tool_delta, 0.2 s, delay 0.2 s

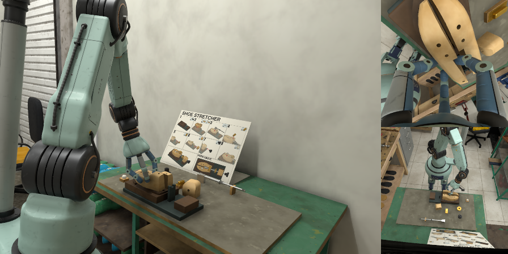R -135 372 906, 37 92 -10, 91 -38 -19, 31, tips 0 -23 145, 26 15 146, -14 8 145. Base. Camera 465, 1 20 98, 100 -5 0

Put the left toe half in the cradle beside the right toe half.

R498498504501498499485t501502500i484493493m510501497 B500500500
